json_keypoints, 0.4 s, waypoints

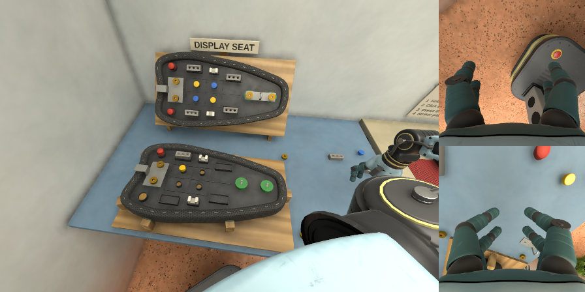R 138 -628 888, 0 1 -100, -100 10 0, 39, tips 18 -27 131, 19 27 131, -19 27 131, -19 -27 131. L 63 318 485, 0 0 -100, 48 -88 0, 112, tips 19 66 131, 19 -66 131, -19 -66 131, -19 66 131. Base. Head -29 50. Camera 117 -38 1453, 56 -31 -77, -48 -88 0
{"right": {"points": [137.4, -629.1, 1008.4, 167.0, -630.7, 888.5, 108.6, -625.0, 888.3], "thumb": [18.3, -27.5, 131.4], "index": [18.6, 27.4, 131.1], "middle": [-18.6, 27.0, 131.2], "ring": [-18.6, -26.6, 130.6]}, "left": {"points": [63.0, 317.9, 605.3, 94.4, 260.1, 485.3, 31.4, 375.7, 485.3], "thumb": [18.6, 66.1, 131.0], "index": [18.6, -66.1, 131.1], "middle": [-18.6, -66.1, 131.1], "ring": [-18.6, 66.1, 131.0]}, "base": [0.0, 0.0, 0.000], "head": [-0.501, 0.872]}

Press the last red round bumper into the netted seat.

{"right": {"points": [74.1, -709.4, 987.2, 101.9, -717.6, 867.1, 45.4, -701.4, 867.3], "index": [18.6, 27.1, 130.5], "middle": [-18.6, 26.5, 130.6], "ring": [-18.6, -26.5, 130.6]}, "left": {"points": [63.2, 317.8, 605.2, 94.6, 260.1, 485.2, 31.7, 375.8, 485.3]}, "base": [0.0, 0.1, 0.000]}
